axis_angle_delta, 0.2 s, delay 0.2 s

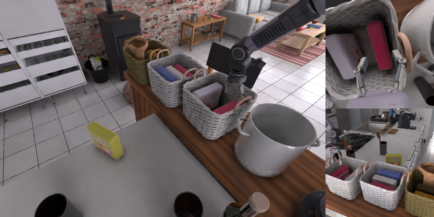R 298 -365 1209, -14 -13 -98, -66 75 0, 56. Camera 479 195 1624, 14 -71 -69, -98 -18 -1

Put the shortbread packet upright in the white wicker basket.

position: 4.3 0.2 8.4; rotation: -0.05 -0.37 0.93 11.3; gripper: 8.5
